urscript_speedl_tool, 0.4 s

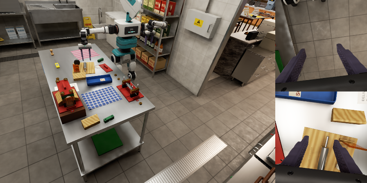R -477 829 1496, 7 98 -18, -94 0 -35, 64. L 212 739 1881, 0 100 0, 84 0 54, 80. Base. Camera 1005, 6 63 77, 99 -10 0

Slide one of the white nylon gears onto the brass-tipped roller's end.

speedl(in_tool([-0.173, 0.151, 0.076, -0.01, -0.23, 0.09]), a=5) # right
rq_move(128) # right
speedl(in_tool([0.000, 0.000, 0.000, 0.00, 0.00, 0.00]), a=5) # left
rq_move(95) # left
set_base([0.000, 0.000, 0.000])
